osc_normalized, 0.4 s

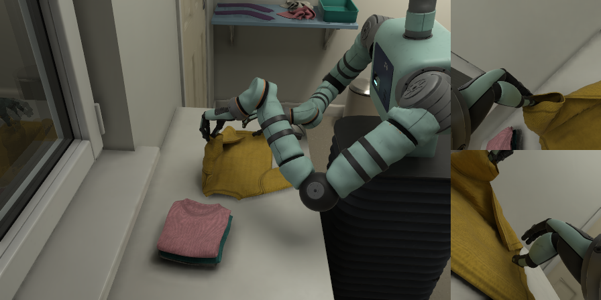R 454 -120 838, 70 0 -72, 72 0 70, 35, tips 12 15 104, 18 63 105, 3 64 105. L 570 93 941, 26 0 -96, -96 -1 -26, 0, tips 11 -31 106, 16 -40 105, 5 -38 106. Base. Camera 450 1002 1542, 6 -81 -58, -100 -8 1

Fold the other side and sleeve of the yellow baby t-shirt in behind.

[0.000, 0.000, 0.000, 0.000, 0.000, 0.000, 0.12, 0.000, 0.000, 0.000, 0.000, 0.000, 0.000, 0.000, 0.000, 0.000, 0.138, 0.006, -0.026, -0.001, 0.116, -0.001, 0.99, 0.000, 0.000, 0.000, 0.000, 0.000, 0.000, 0.000, 0.000, 0.000, 0.000, 0.000, 0.000]
